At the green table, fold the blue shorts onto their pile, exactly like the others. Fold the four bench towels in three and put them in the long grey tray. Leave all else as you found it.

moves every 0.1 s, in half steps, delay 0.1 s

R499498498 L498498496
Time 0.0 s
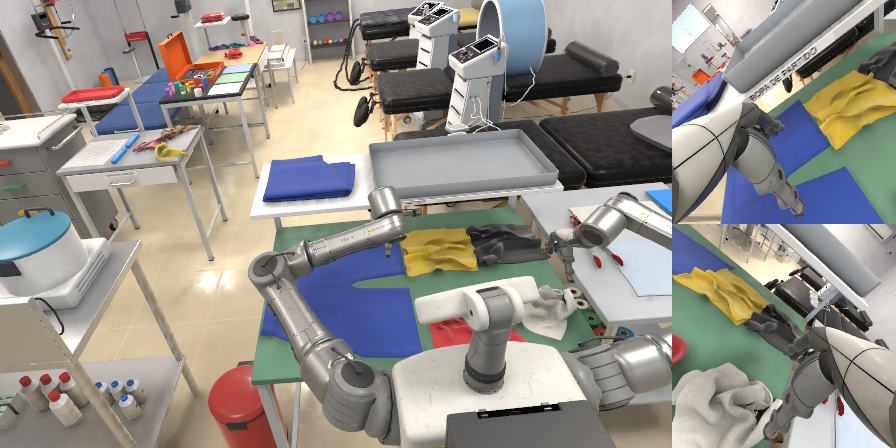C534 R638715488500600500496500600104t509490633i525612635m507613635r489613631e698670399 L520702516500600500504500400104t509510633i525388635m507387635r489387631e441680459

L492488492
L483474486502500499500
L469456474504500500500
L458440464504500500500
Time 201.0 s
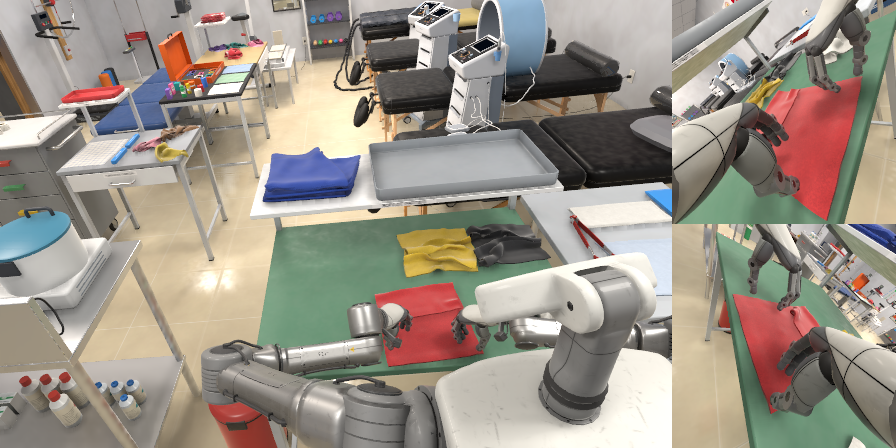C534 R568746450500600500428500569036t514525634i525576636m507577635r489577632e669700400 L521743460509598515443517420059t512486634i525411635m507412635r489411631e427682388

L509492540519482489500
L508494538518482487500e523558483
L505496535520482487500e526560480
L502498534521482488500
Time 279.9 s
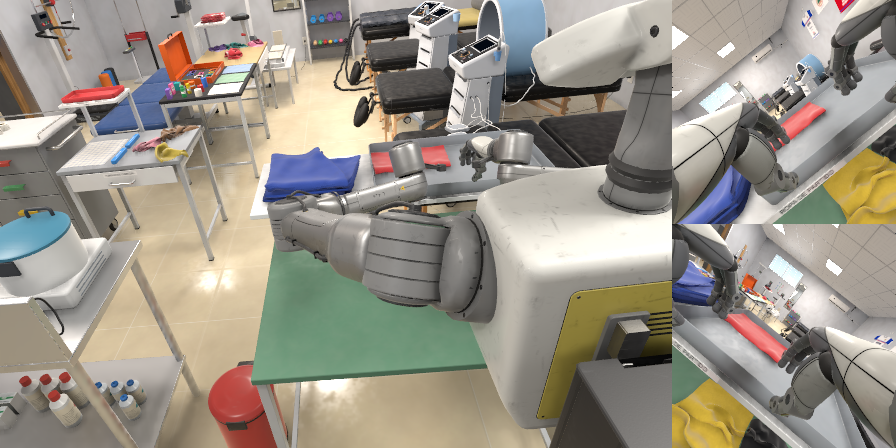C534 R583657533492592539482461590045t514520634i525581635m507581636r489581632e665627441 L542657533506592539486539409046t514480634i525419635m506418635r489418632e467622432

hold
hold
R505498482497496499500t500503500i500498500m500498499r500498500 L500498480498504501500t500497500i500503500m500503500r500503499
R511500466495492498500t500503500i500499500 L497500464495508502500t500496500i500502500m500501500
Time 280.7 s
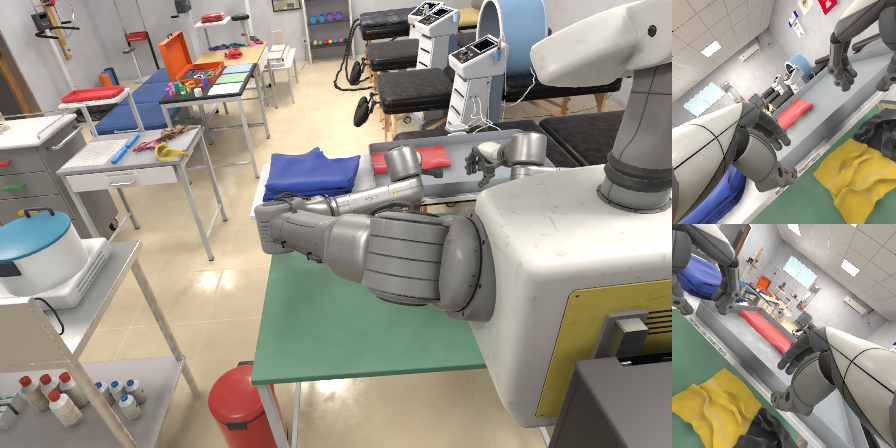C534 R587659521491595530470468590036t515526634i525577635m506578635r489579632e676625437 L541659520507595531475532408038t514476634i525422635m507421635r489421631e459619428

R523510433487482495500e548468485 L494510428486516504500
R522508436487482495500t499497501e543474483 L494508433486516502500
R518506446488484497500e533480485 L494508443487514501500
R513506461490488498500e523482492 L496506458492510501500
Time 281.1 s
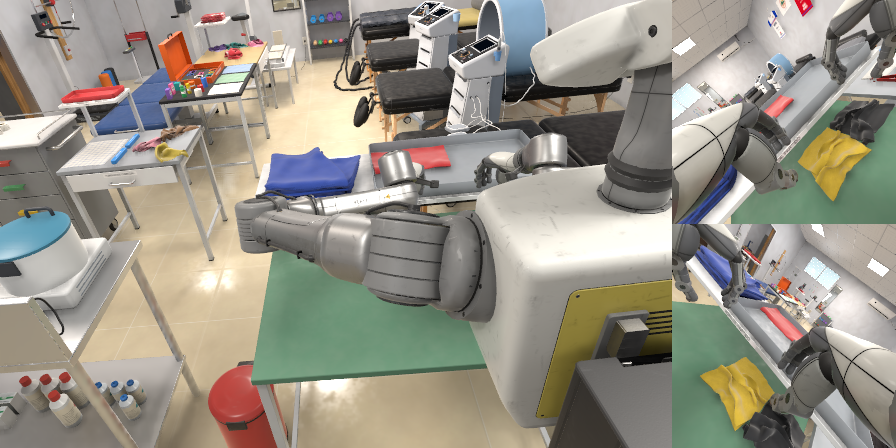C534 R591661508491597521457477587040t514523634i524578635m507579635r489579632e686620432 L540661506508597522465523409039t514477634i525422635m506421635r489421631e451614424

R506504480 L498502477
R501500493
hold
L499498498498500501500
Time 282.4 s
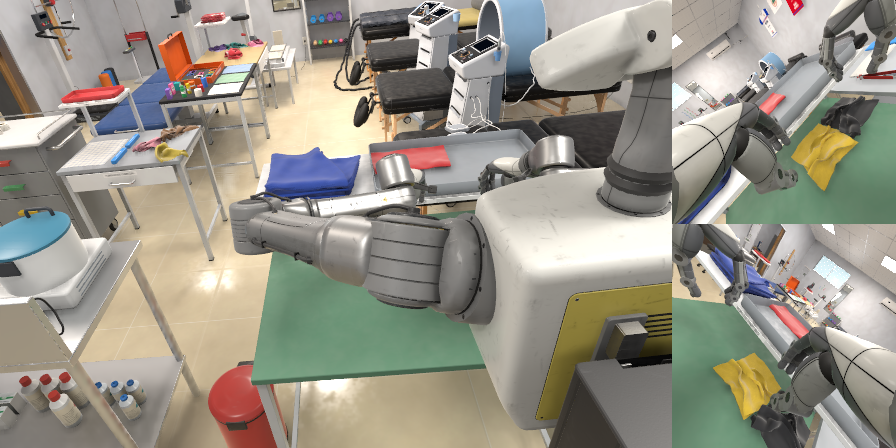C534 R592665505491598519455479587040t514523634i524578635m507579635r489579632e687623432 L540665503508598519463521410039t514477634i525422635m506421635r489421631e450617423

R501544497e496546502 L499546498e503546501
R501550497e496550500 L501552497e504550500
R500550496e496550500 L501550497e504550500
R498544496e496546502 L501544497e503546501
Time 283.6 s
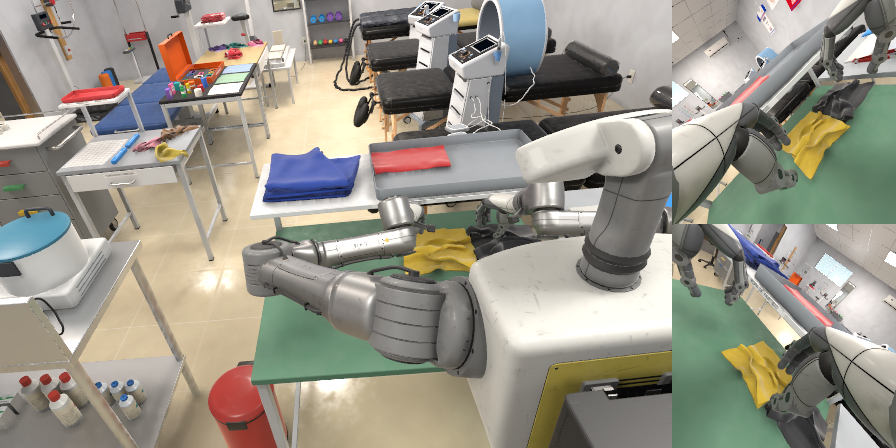C534 R592693505490598519455479587040t514523634i524578635m507579635r489579632e687651432 L540693503508598519463521410039t514477634i525422635m506421635r489421631e450645423

R501540497e496542502 L499540498e503542501
R501536497e499538503 L501536497e501540502
R500540496e497542503 L501540497e503542503
R499540498e496544502 L501540497e503544501
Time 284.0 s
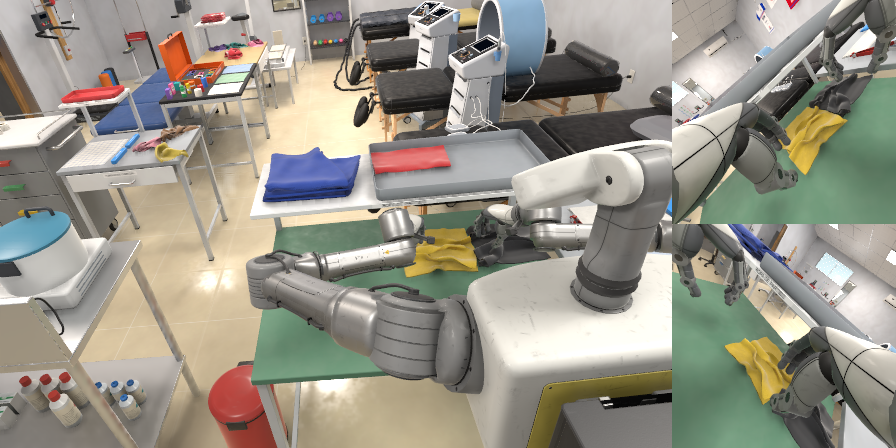C534 R592702505491598519455479587040t514523634i524578635m507579635r489579632e687659432 L540702503508598519463521410039t514477634i525422635m506421635r489421631e450654423

R499538498e496542502 L499538498e503542501
R499536498e497538503 L499536498e501538502
R501538497e497542503 L499540498e501540502
R501540497e498544501 L501540497e503544501
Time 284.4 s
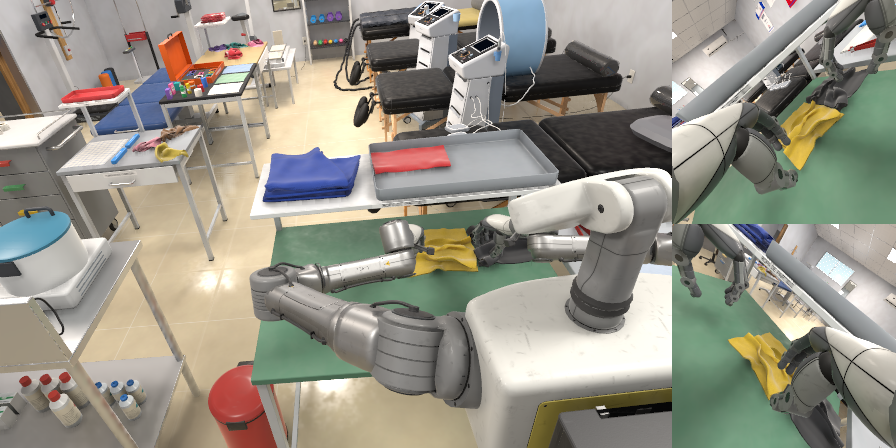C534 R592711505491598519455479587040t514523634i524578635m507579635r489579632e687668432 L539711503508598519463521410039t514477634i525422635m506421635r489421631e450663423

R501540497e496542502 L501538497e503542501
R499536498e497538503 L501534497e501538502
R499528498e498534505 L499528498e500534504
R499518498e500524504 L499518498e500524504
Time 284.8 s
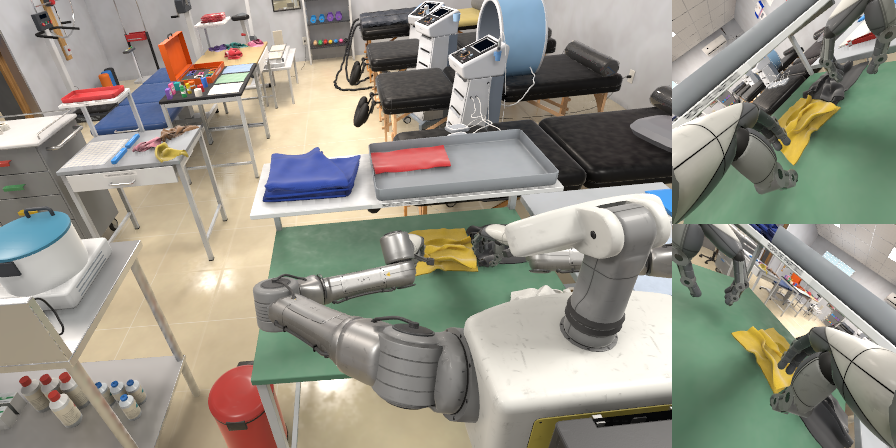C534 R592719505491598519455479587040t514523634i524578635m507579635r489579632e687676432 L540719503508598519463521410039t514477634i525422635m506421635r489421631e450671423

Re499510503 L501506497
hold
hold
hold
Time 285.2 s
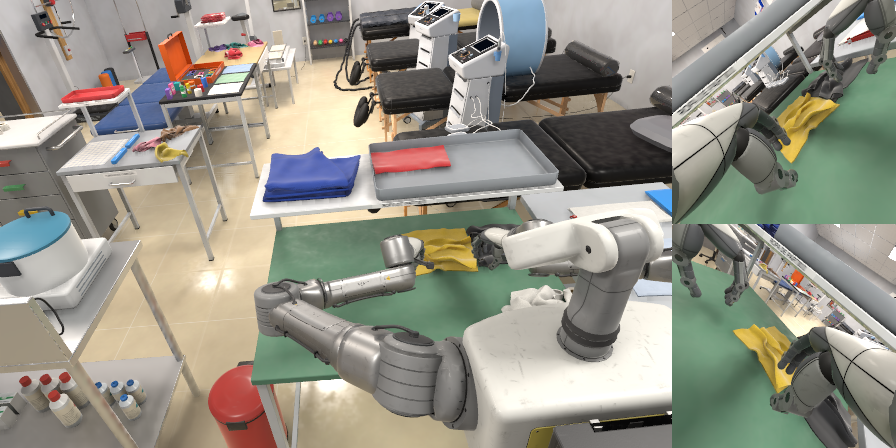C534 R592720505490598519455479587040t514523634i524578635m507579635r489579632e687677432 L540720503508598519463521410039t514477634i525422635m506421635r489421631e450672423

hold
R495508513498506501500t500497500i500503501m500503501r500503500 L500508511500504500500i500501500r500501500
R490516531497512499500t499494500i500507501m500506501r500506500 L502516525498508501500t500496500i500503500m500501500
R481524550497518497500t499493500i500507500m500507500r500507500 L505526540496512502500t500499500i500501500
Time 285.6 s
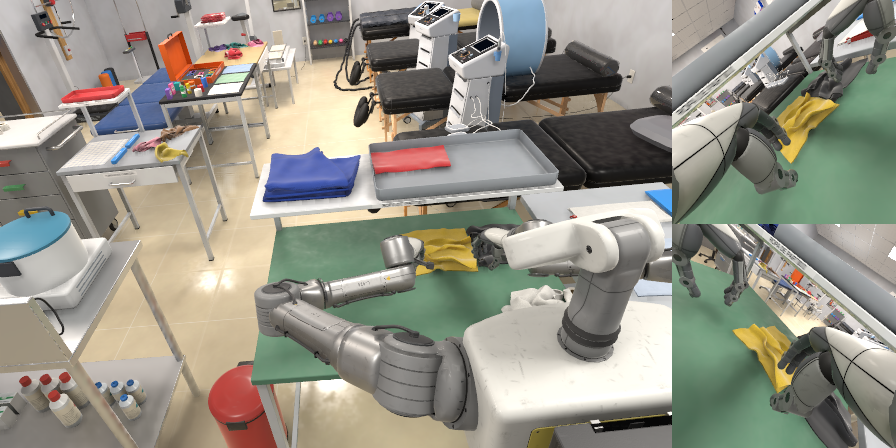C534 R592722507491598518458480588043t514521634i524580636m507581636r489581632e684679434 L540722505508598519461520410039t514477634i525422635m506421635r489421631e451672424

R478530563495524498500 L507532550496514502500i500499500
R477532565495528498500 L506536552496516502500
R478530563495528498500 L505534550495516502500
R480528557497526497500 L506532548495516504500
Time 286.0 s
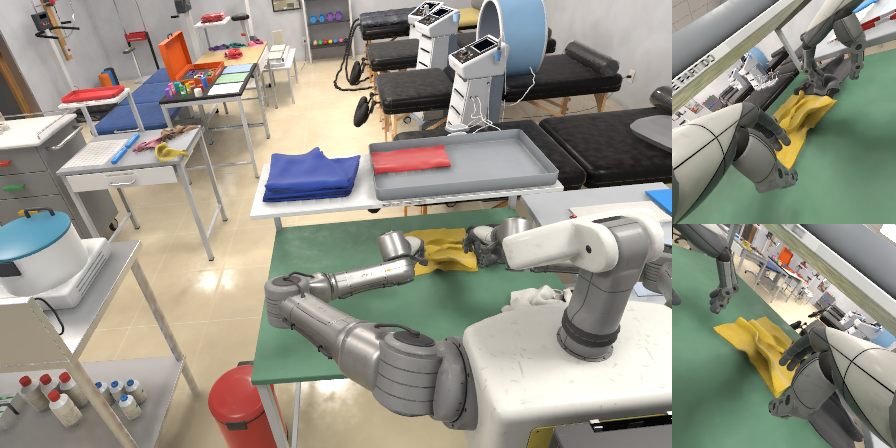C534 R587729521495599514474485595055t513516634i524586635m507587635r489587632e669683440 L541729515508599514451516414037t514476634i525422635m506422635r489422631e458670431

R480528553497526497500e424508527 L507530545497514503500
R483528549497522499500 L509530544497512503500
R482524548497520499500 L506530543497510503500
R485524544496518500500 L505530540497510503500e557480538
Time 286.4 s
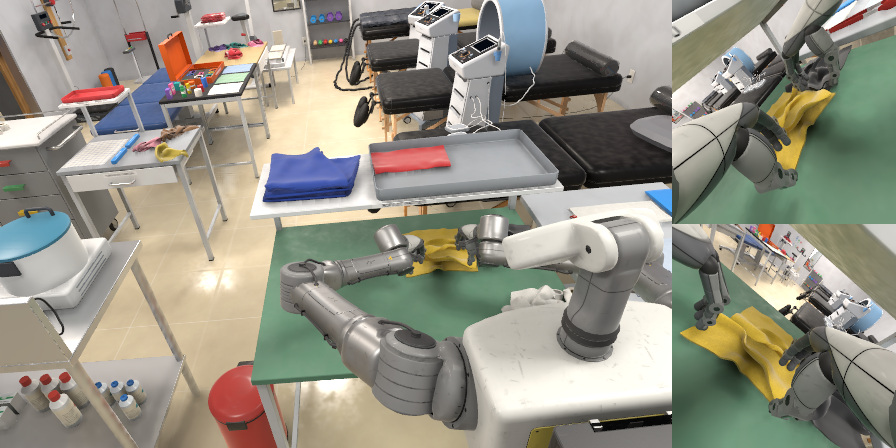C534 R583735532498599511490489599055t513516634i524586635m507587635r489587632e655685445 L542737525507599509442512419038t514476634i525422635m506422635r489422631e467667438

R484522542496518500500 L506528537495510504500e559478535
R487524539496518500500 L506526537495508504500e566486534
R488522536497518499500 L507524534497508503500
R490516526497514499500 L506518528497508503500
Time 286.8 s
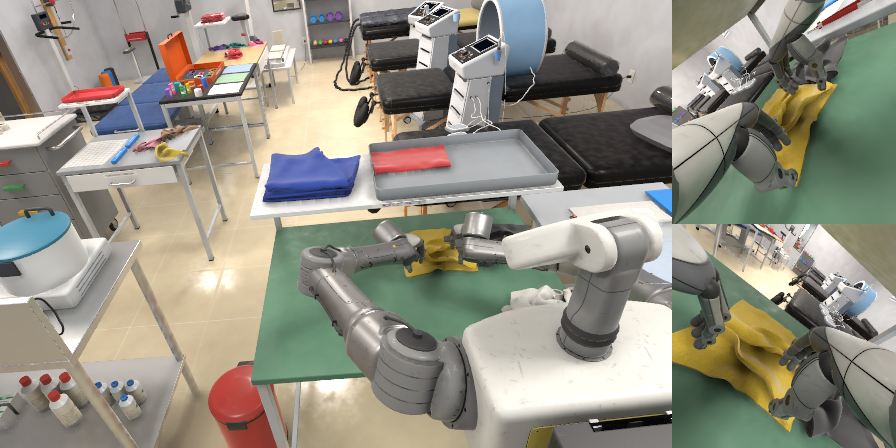C534 R580741541500600506503494600055t513516634i524586635m507587635r489587632e640685448 L543744534505600505436507423038t514476634i525422635m506422635r489422631e479663444

R494508516497510499500 L505512515
R498502505 L502504505501502502500
hold
R501498497
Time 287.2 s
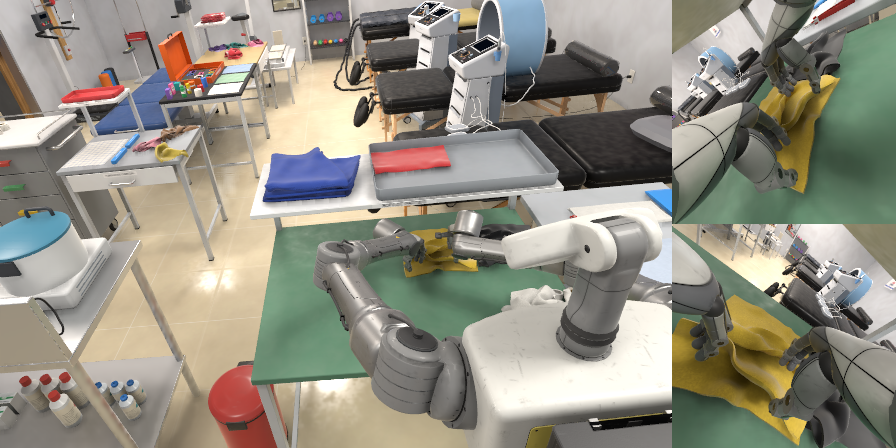C534 R579743545501600504509496599055t513516634i524586635m507587635r489587632e635684449 L544746538504600504434506425038t514476634i525422635m506422635r489422631e484664446

hold
hold
hold
L502496495
L503496492
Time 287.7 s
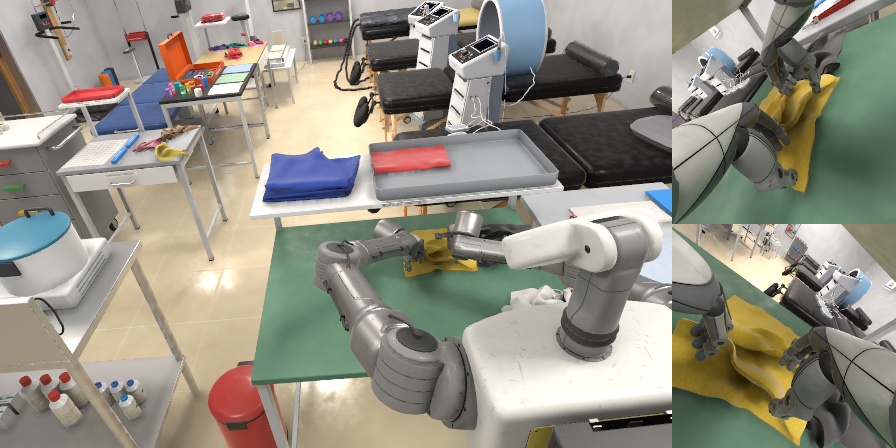C534 R579743545501600504509496599055t513516634i524586635m507587635r489587632e635684449 L544746537504600504434506425038t514476634i525422635m506422635r489422631e484664446

hold
hold
hold
R501502497 L501500497498500501500
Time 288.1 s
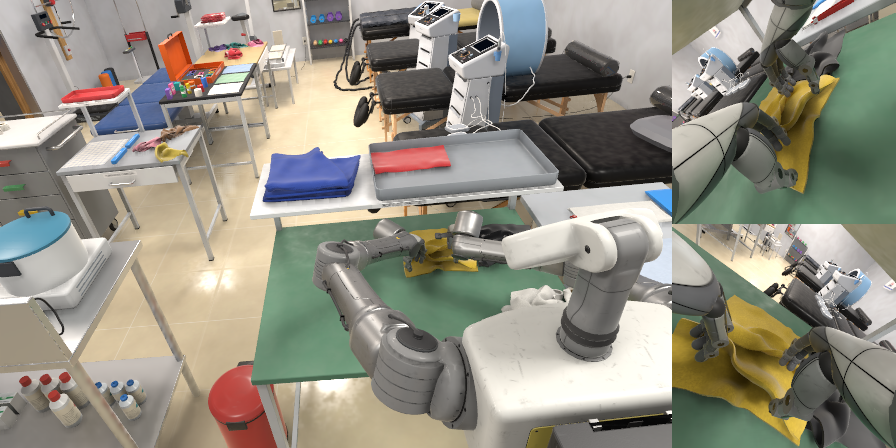C534 R579743545501600504509496599055t513516634i524586635m507587635r489587632e635684449 L544746537504600504434506425038t514476634i525422635m506422635r489422631e484664445

R501506497 L501504497
R502512499498500501500 L504506498499500503500
R502516499 L504510498499500503500
R502518499496500502500 L504510498497500503500
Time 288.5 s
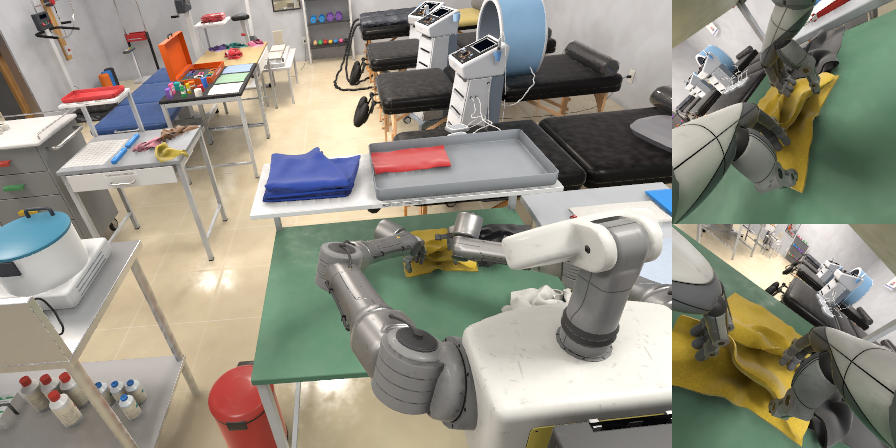C534 R579746545500600503509497600055t513516634i524586635m507587635r489587632e633685449 L544748538503600503434504425038t514476634i525422635m506422635r489422631e486665446

R500520500496500500500 L501512497
R500518500 L504510498499500503500
R502516499498500501500 L502510499497500503500
R502514499498500501500 L501508497
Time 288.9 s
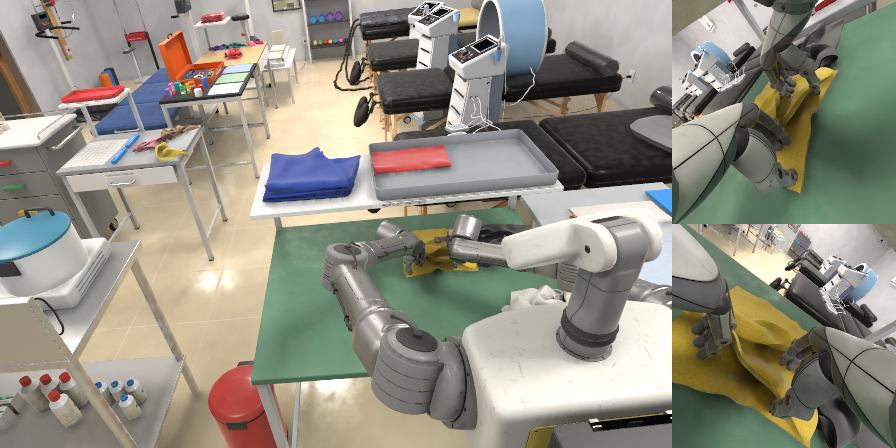C534 R579750546500600501509499600055t513516634i524586635m507587635r489587632e630686448 L545751538501600501434501425037t514476634i525422635m506422635r489422631e489667447

R501510497 L503506497
R501508497 L501508497
R501508497498500501500i501501500
L500506496m501499501
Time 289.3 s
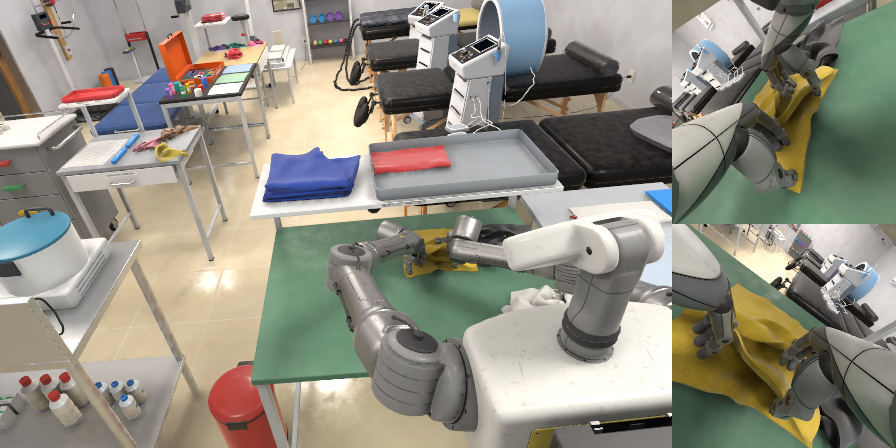C534 R579751546500600500509500600055t513515634i525586635m507587635r489587632e629686448 L545751538501600501434501425037t514476634i525423635m506423635r489422631e491668447

hold
R501508497t500499500 Lt500500501
Li500501500m500501500r500502500
Rm500501501 L501506497t501496500i500504500m500505500r500505500
L504508498t501494500r500505500
Ri500502501 L504508500i500504500m500504500r500505500
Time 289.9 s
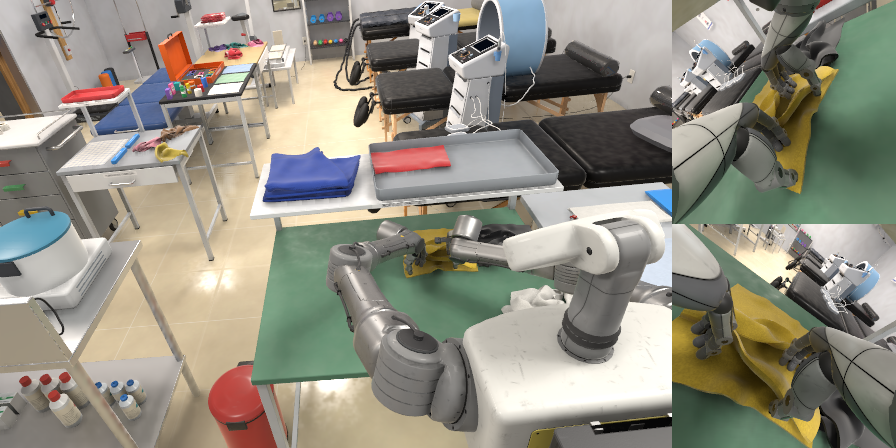C534 R579751546500600500509500600055t513515634i525586635m507586635r489587632e628686448 L545751539500600501434501425034t514475634i525425635m507426635r489425631e491668447

L504506500t501495500i500504500m500504500r500505500
Rt500500499 L504508500t501494499i500504500m500504500r500505500
L504508500i500504500m500504500r500505500
Rm500502501 L504506500t501495500i500504500m500504500r500505500
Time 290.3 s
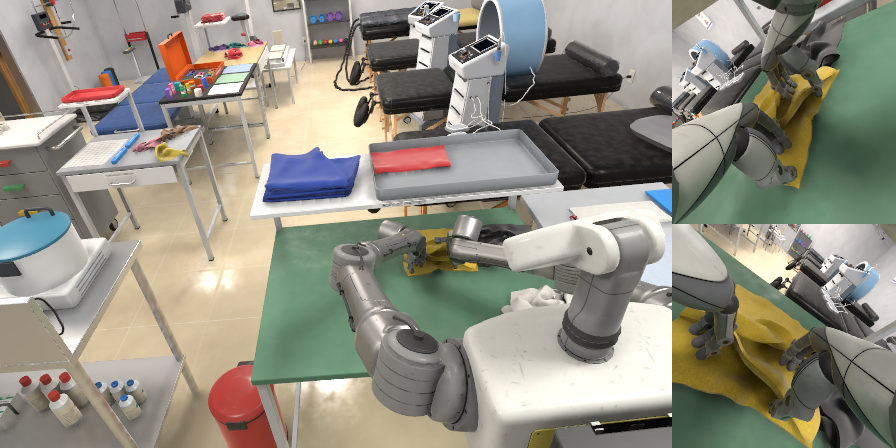C534 R579751546500600501509499600056t513514634i525586636m506586635r489587632e629686448 L546751539500600500434501425023t515470634i525430635m507431635r489431631e493668447

Rt500501500 L504506500i500504500m500504500r500505500
L504506500t501496500i500504500m500504500r500505500
Rt500501501i500503500 L504506500t501495500i500504500m500504501r500505500
L504508500t501495500i500504500m500504501r500506500
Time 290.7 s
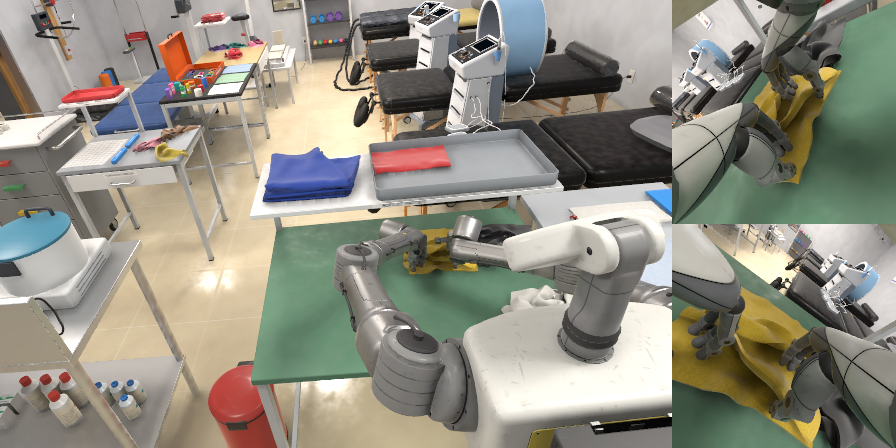C534 R579751546500600501509499600055t513515633i525586636m506586635r489587632e629686448 L547751540500600501434501425015t516466634i525435635m507436635r489438632e495669447

L504508500t501495500i500504500m500504500r500506500
L504508500t501494500i500504500m500505500r500506500
Rm500503501 L504508500t501494500i500504500m500505500r500506500
Lt501494499i500504500m500505500
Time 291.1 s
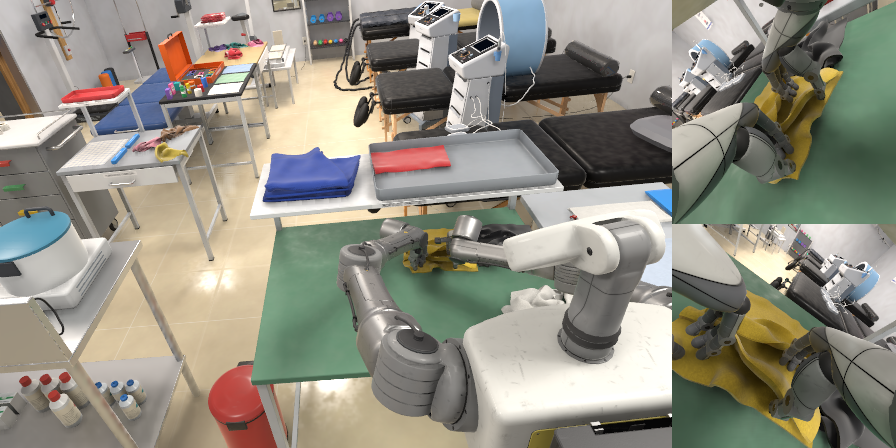C534 R579751546500600501509499600056t513515634i525587636m506586635r489587632e628686448 L547751541500600500434501425004t516462635i525440635m507442635r489446632e498669448

Lt501493499i500504500m500505500
Lt501493499i500505500m500505500
Lt501494500i500505499
L500508496t500497499i500502499m500501500
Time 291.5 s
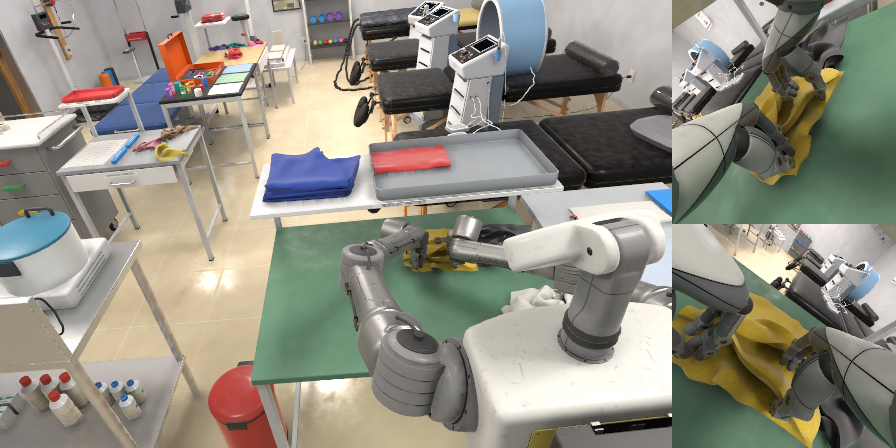C534 R579751546500600501509499600056t513515634i525587636m506586635r489587632e628686448 L548751542500600501434501425000t517458635i525445636m507448635r489449632e498669448

Ri501501499m501503500 Lt502483494i498508497m499505498
Lt504470487i496515494m499509496
Lt505463481i495520491m499511494
Lt504465481
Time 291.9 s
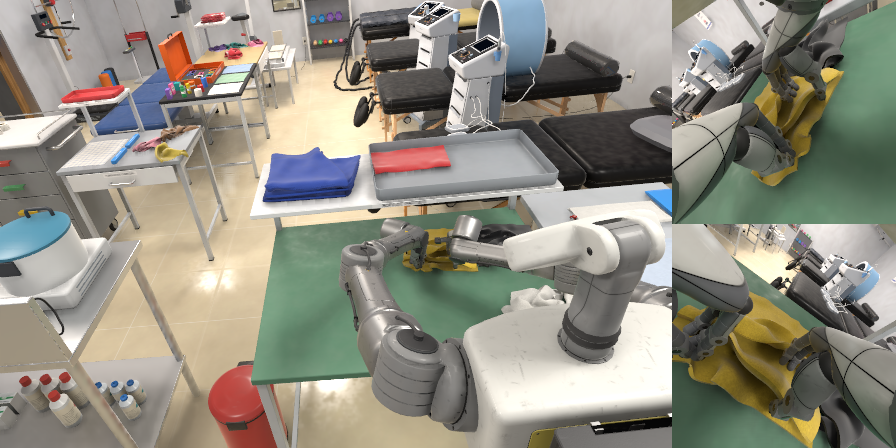C534 R579751546500600500509500600056t513515634i525587635m507587635r489587632e628686448 L548751542500600501433501425000t518453634i524446636m507451635r489449632e498669448

Ri500500501m500502501 Lt504466481i495522489
Rt500499500i500501501m500503501r500502500 Lt504467482m501503498
R502508495t499495500i500505501m500507501r500505500 L500502491t504468482i494522489
R501508493t499491500i500510500m500512501r500508500 L501498487t504469483
